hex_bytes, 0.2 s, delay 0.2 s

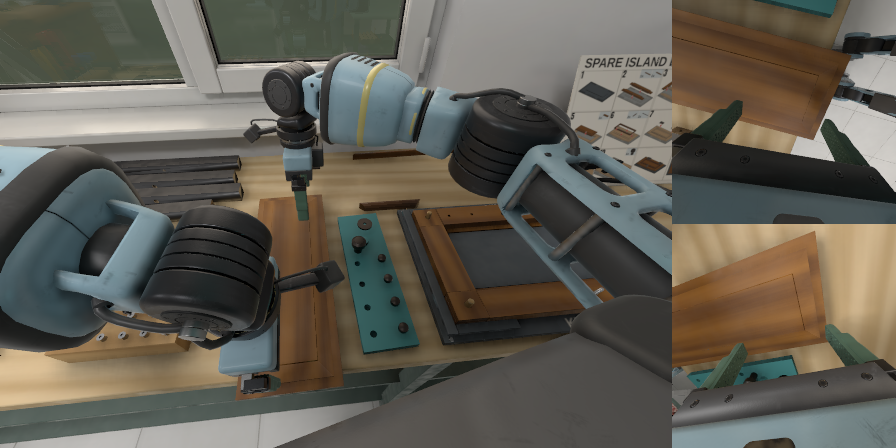R -68 367 400, 1 99 -12, -7 12 99, 110. L -88 364 119, -1 99 12, 12 12 -99, 110. Base. Head -17 49. Camera 440, 0 75 66, 100 0 0

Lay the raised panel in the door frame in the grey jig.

80080080080080080000F8008008008008008000007FC7FE800800800
